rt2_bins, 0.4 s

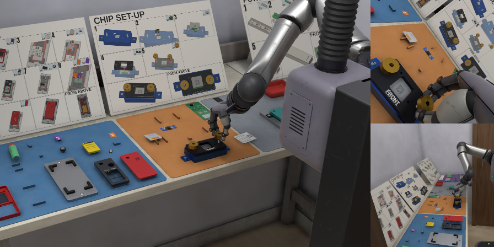R 377 15 51, 0 0 -100, 100 -3 0, 19, tips 14 22 104, 20 54 105, 6 53 105, -8 36 46. Base. Camera -739 948 872, 71 -52 -48, -57 -82 4

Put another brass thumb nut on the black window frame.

0 128 128 123 128 128 128 242 128 128 128 128 128 128 128 128 128 128 128 128 128 128 128
